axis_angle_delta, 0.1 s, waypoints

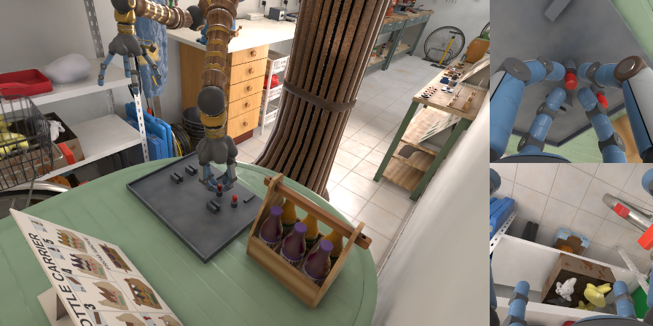R 694 -332 942, 8 6 -100, 98 -21 7, 195, tips 0 -110 179, 109 0 179, 0 109 179, -109 0 179. L 634 222 779, -2 17 -99, -99 -16 0, 29, tips 0 25 179, 24 0 179, 0 -24 179, -24 0 178. Base. Camera 1031 762 1384, -54 -59 -60, -78 62 10

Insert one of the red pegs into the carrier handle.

right position: 0.0 0.0 0.0; rotation: -0.78 -0.63 0.04 0.1
left position: 0.0 0.0 0.0; rotation: 0.32 -0.34 0.88 0.7; gripper: 2.4; thumb: 0.0 -0.4 0.0; index: -0.5 0.0 0.0; middle: 0.0 0.4 0.0; ring: 0.4 0.0 0.0
base: 0.0 0.0 0.0
